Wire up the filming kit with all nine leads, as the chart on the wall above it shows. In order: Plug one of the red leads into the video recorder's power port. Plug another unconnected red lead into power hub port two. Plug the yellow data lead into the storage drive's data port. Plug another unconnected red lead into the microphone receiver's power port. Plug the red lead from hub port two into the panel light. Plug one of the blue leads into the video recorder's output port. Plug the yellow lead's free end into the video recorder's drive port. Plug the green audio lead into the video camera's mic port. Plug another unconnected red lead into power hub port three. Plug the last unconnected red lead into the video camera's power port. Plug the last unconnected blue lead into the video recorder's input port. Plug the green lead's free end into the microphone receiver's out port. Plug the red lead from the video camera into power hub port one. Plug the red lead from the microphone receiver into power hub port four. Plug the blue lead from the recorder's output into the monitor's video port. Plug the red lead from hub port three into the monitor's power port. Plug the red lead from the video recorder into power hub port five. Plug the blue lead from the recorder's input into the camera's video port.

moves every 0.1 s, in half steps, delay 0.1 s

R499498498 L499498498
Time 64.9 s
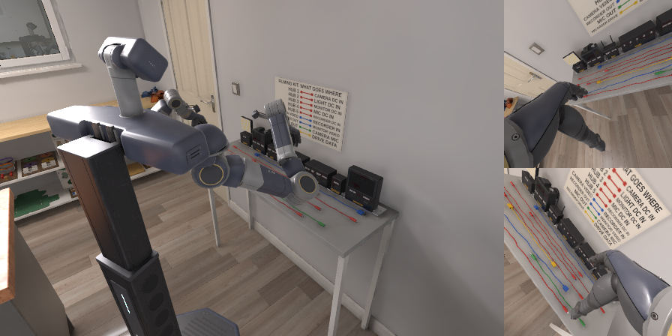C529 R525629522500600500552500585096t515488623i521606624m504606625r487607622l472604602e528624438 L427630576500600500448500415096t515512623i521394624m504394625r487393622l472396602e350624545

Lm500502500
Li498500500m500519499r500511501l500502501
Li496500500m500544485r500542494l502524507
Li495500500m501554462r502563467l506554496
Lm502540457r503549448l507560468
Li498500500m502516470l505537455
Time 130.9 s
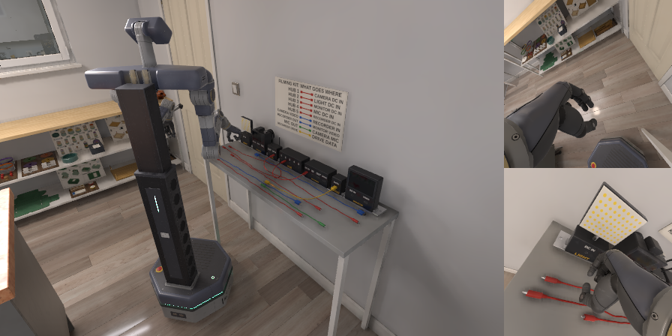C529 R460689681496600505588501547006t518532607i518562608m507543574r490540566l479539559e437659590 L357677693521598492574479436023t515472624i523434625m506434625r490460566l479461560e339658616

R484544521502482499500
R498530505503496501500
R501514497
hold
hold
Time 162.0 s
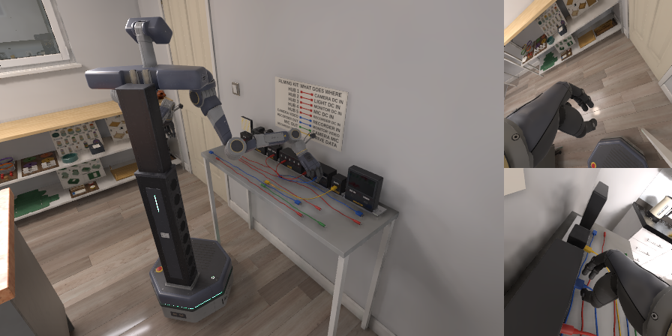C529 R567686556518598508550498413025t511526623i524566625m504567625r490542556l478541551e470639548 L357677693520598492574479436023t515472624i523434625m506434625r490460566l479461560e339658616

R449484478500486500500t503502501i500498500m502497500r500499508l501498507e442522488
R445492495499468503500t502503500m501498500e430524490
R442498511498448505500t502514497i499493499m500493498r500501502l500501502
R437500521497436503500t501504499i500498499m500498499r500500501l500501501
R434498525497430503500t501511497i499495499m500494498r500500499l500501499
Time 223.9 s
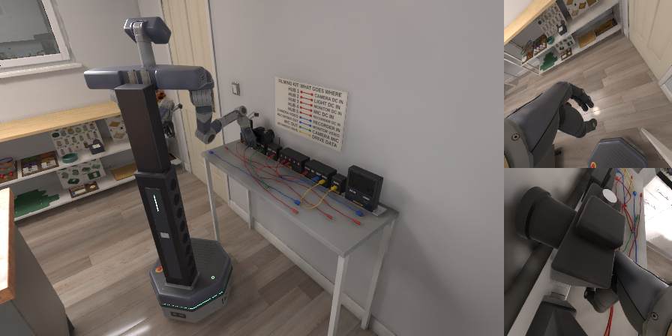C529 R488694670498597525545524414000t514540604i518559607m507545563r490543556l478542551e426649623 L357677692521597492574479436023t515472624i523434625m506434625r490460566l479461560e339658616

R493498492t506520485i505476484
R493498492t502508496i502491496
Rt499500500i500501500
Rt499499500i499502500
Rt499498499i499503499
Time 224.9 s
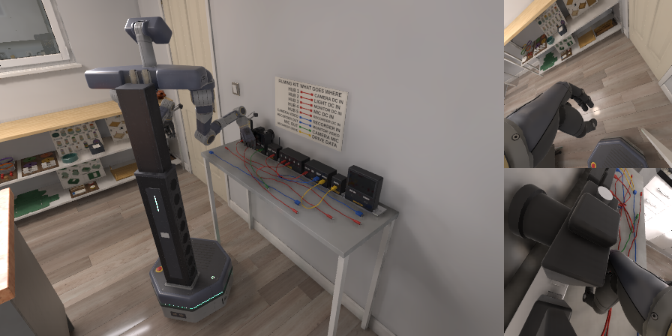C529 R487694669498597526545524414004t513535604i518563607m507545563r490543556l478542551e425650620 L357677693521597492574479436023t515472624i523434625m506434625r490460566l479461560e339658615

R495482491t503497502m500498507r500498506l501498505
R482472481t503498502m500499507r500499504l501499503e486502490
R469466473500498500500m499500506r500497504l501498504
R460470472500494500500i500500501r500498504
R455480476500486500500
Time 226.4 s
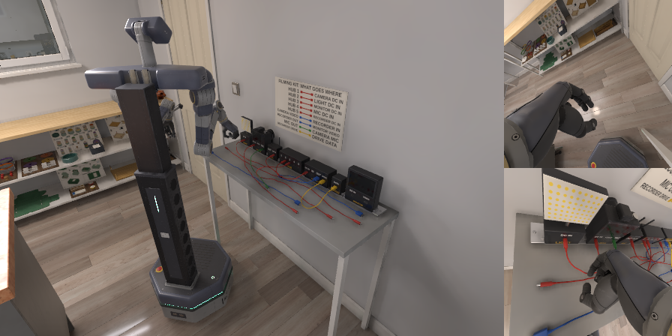C529 R452678671478597505597522509006t517532606i518562608m506543574r490540566l478539559e425657596 L357677693521597492574479436023t515472624i523434625m506434625r490460566l479461560e339658616

R473490508500464500500
R488494502500484500500
R496498500500494500500
hold
hold
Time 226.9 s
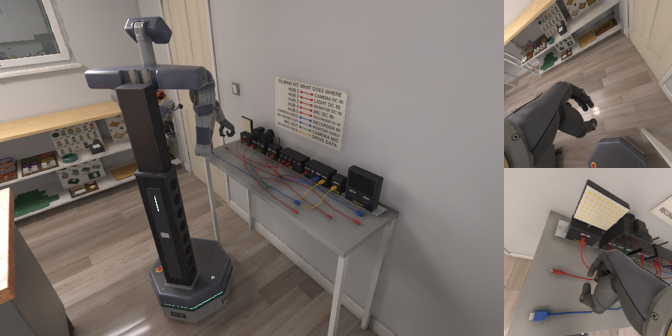C529 R449677672478597501594521526006t517532606i518562608m506543574r490540566l478539559e426658595 L357677693521597492574479436023t515472624i523434625m506434625r490460566l479461560e339658616

hold
B499497496
B498491489
B497484481
B496478473
B495472465
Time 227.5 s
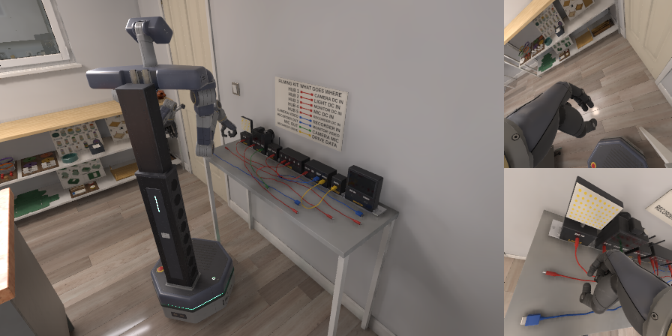C529 R454677669478598502595521523006t517532606i518562608m506543574r490540566l478539559e430658592 L363677692521597491571478433023t515472624i523434625m506434625r490460566l479461560e343658615

B493467458
B492462452
B490457446
B489452440
B488448434
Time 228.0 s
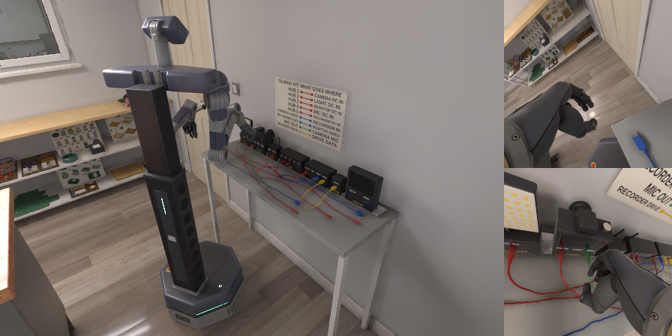C529 R486677646478598505598521506006t517532606i518562608m506543574r490540566l478539559e449658575 L400677684519597487559479422023t515472624i523434625m506434625r490460566l479461560e367658612

B487445429
B486442426
B485440423
R499498496 B484438421
B484436419
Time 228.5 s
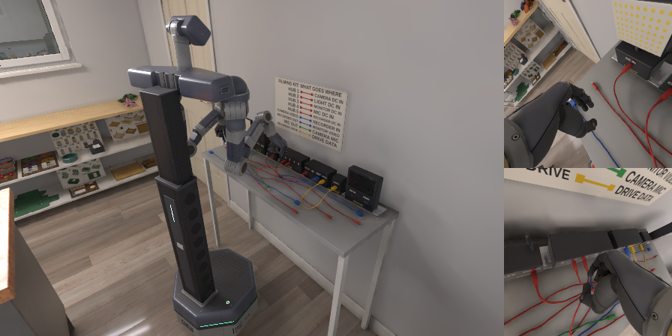C529 R528677598480597511596521480006t517532606i518562608m506543574r490540566l478539559e472658540 L456677658514597483536479409023t515472624i523434625m506434625r490460566l479461560e404658598

B484435418
B484436418
B484436419
B484437420
B485439422
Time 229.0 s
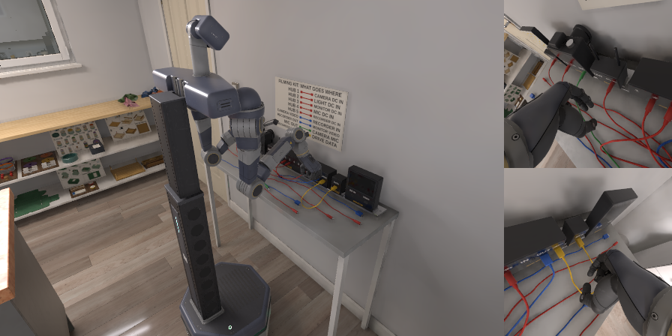C529 R558677532485597517585522451006t517532606i518562608m506543574r490540566l478539559e487658494 L508677611508598479506479402023t515472624i523434625m506434625r490460566l479461560e440658570

B485442425
B486445429
B488448434
B489452439
B490456444
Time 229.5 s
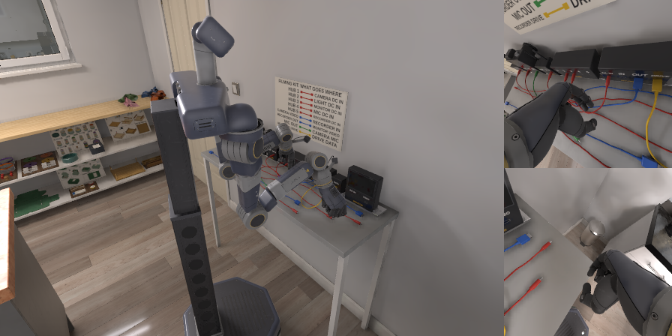C529 R566677467490597520568522430006t517532606i518562608m506543574r490540566l478539559e487658451 L540677557502598478479479405023t515472624i523434625m506434625r490460566l479461560e463658537

B491461451
B493466458
B494472464
B496477471
B497483479
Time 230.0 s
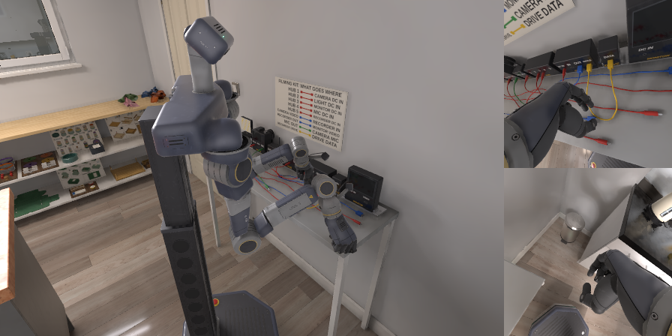C529 R561677425494597522554522419006t517532606i518562608m506543574r490540566l478539559e481658423 L552677519498598478462479410023t515472624i523434625m506434625r490460566l479461560e473658512

B498490488
B499496495
hold
hold
hold
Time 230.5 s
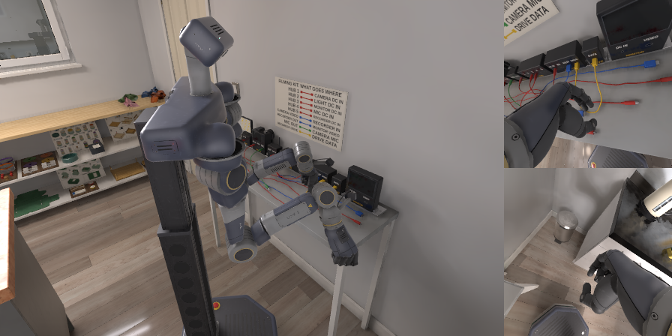C529 R559677415495597522550521416006t517532606i518562608m506543574r490540566l478539559e479658417 L554677509498598478458479412023t515472624i523434625m506434625r490460566l479461560e475658506

hold
hold
L489498511504510499500
L476500528509522495500
L459502551513538489500
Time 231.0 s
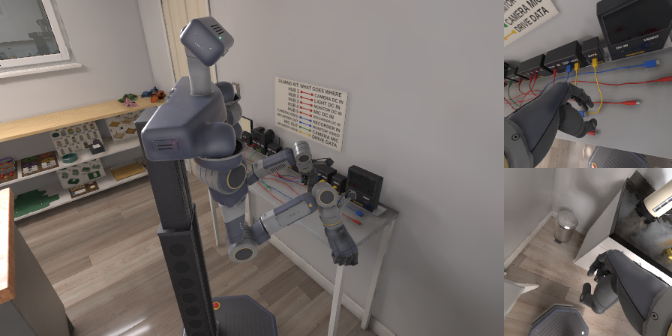C529 R559677416495597522550521416006t517532606i518562608m506543574r490540566l478539559e479658417 L553677511497598479455480413023t515472624i523434625m506434625r490460566l479461560e473658507

L446506567516552485500
L446520567516552485500
L455536555513544484500
L472546534507528489500
L488544513502512495500
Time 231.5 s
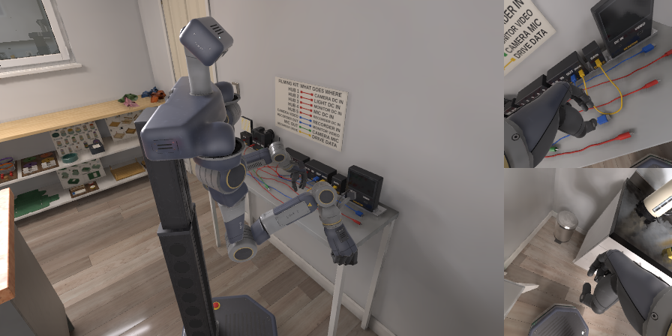C529 R559677416495597522550521416006t517532606i518562608m506543574r490540566l478539559e479658417 L541682527503600492422498438023t515472624i523434625m506434625r490460566l479461560e444655515

L497530503
L498512501
L497502499
hold
hold
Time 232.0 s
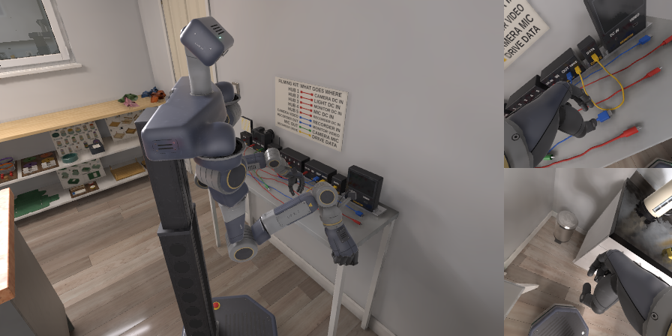C529 R559677416495597522550521416006t517532606i518562608m506543574r490540566l478539559e479658417 L540689529505600493419500442023t515472624i523434625m506434625r490460566l479461560e438653516

hold
L496506506
L492516514
L490532512
L492544507502500499500
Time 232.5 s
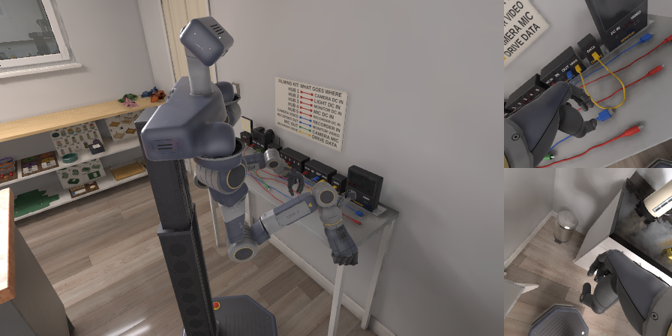C529 R559677416495597522550521416006t517532606i518562608m506543574r490540566l478539559e479658417 L539690530505600493419500442023t515472624i523434625m506434625r490460566l479461560e437652516

L496544501
L499536498
L502522495
L505508490
L508500482
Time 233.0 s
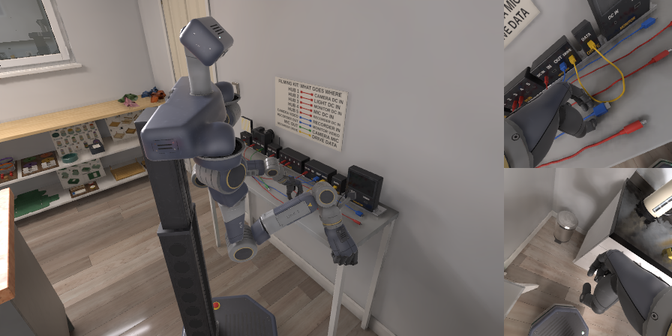C529 R559677416495597522550521416006t517532606i518562608m506543574r490540566l478539559e479658417 L539700531505600494419500442023t515472624i523434625m506434625r490460566l479461560e436652516

L511500479
L511500483
L505500492
hold
Lt500497500i501504500m500503500
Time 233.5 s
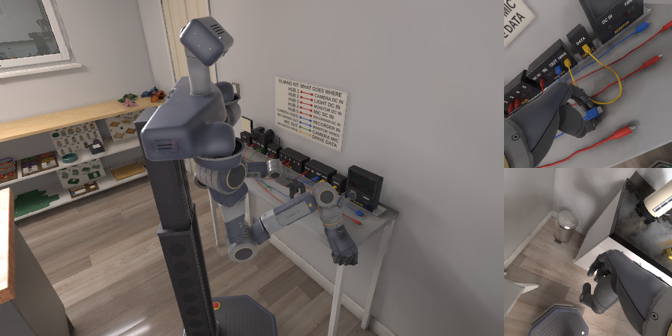C529 R559677416495597522550521416006t517532606i518562608m506543574r490540566l478539559e479658417 L542700527505600494419501442022t515472624i523434625m506435625r490460566l479461560e438653516

L497500499t500496500i501505500m500504500
Lt500496500i500505500m500505500
Lt500501500i499500500m500502500
Lt501488497i499507498m500505498r500500499l500499499
Lt503476491i498513495m499511495r500500497l500500497
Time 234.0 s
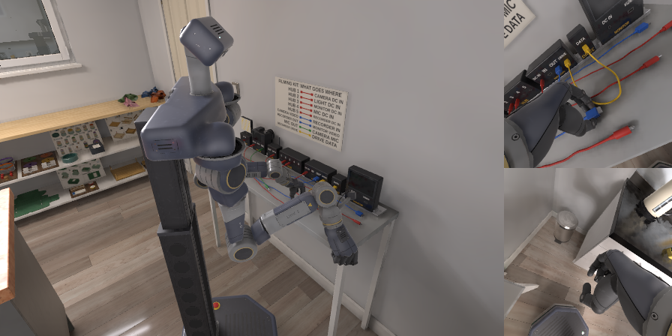C529 R559677416495597522550521416006t517532606i518562608m506543574r490540566l478539559e479658417 L542700527505600494419501442018t515471625i524438626m506438625r490460566l479461560e438653516

Lt504467486i497517494m499515493l501500497
Lr500500497l501500497
Lr500500497l501499497
Lr500500497
Li498517493r500500497l500500498
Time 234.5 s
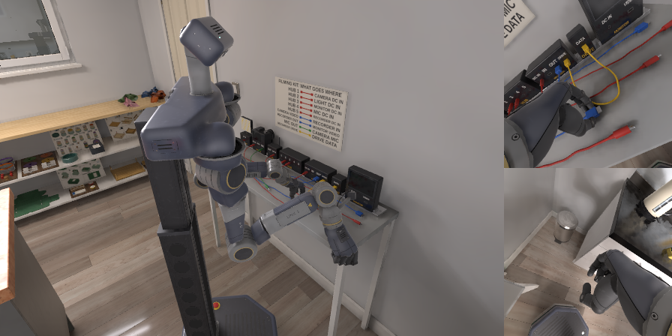C529 R559677416495597522550521416006t517532606i518562608m506543574r490540566l478539559e479658417 L541701527505600494419500442014t515468624i523439626m506439625r490460562l479461556e438653516

Lm500515493r500500497l500500498
hold
Lr500499498l500499498
L498500501
hold
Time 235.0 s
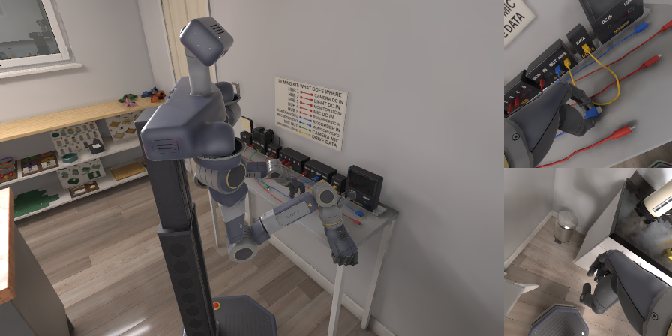C529 R559677416495597522550521416006t517532606i518562608m506543574r490540566l478539559e479658417 L541701527505600494419500442014t515468624i523439625m507439625r491459557l479459552e438653516

Li498517494r499499499l500499499
hold
hold
L494496507t504468486r500499499
L490488512
L490468519
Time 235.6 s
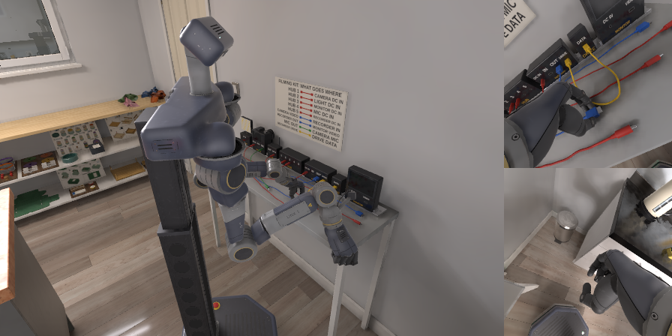C529 R559677416495597522550521416006t517532606i518562608m506543574r490540566l478539559e479658417 L541700528505600494419500442014t515468624i523439626m507439625r490458556l478459551e438653516

L495448527500498500500
L501434555500486500500
L507428581500472500500
L509446586500454500500
L505470577500438500500
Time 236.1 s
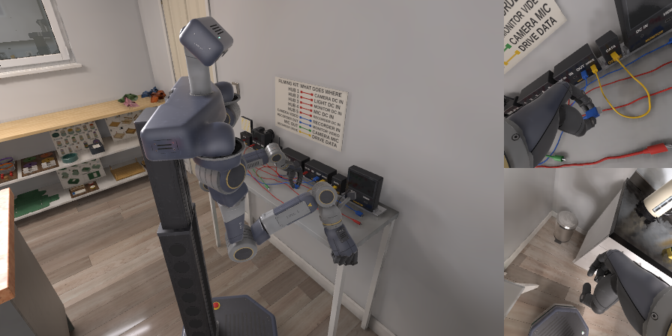C529 R559677416495597522550521416006t517532606i518562608m506543574r490540566l478539559e479658417 L541685543506600495429500430014t515468624i523439626m507439625r490458556l478459551e443655513

L503486548502428499500
L501494519502426499500
L499498503502426499500
L499500496502428499500
L499500496502428499500
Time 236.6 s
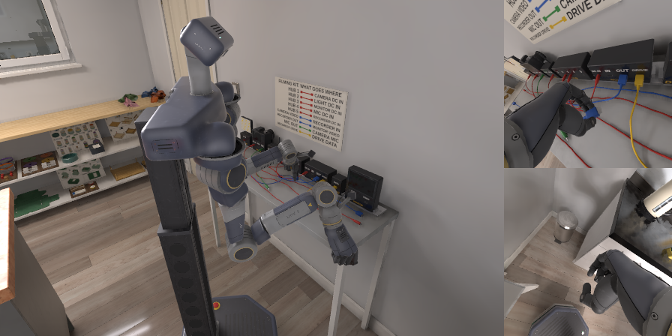C529 R559677416495597522550521416006t517532606i518562608m506543574r490540566l478539559e479658417 L542682552509600500489501401014t515468624i523439626m507439625r490458556l478459551e460658510

L499498496502428499500
L500498496502430499500
L499500498501436502500e573490479
L499500498501450502500
L499498496500468500500
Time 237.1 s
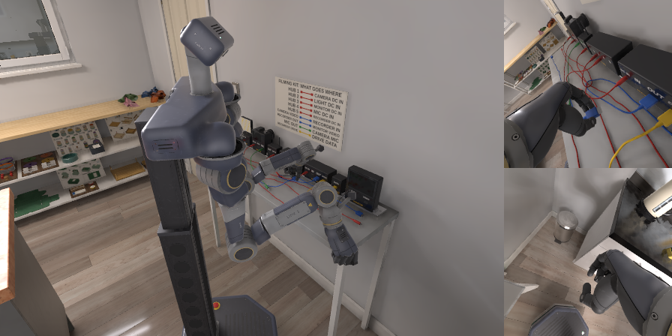C529 R559677416495597522550521416006t517532606i518562608m506543574r490540566l478539559e479658417 L542682551507600506551502414014t515468624i523439626m507439625r490458556l478459551e479658506

L497498499500486500500
hold
L498500501500500500500
hold
hold
L507504506500496500500
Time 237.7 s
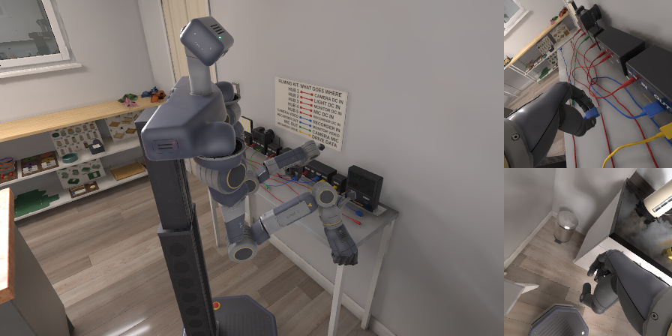C529 R559677416495597522550521416006t517532606i518562608m506543574r490540566l478539559e479657417 L542682551506600507559502419014t515468624i523439626m507439625r490458556l478459551e483657505

L518510513501492497500
L533520524501488497500
L544528533501482497500
L553526538503482497500
L555518539503488497500
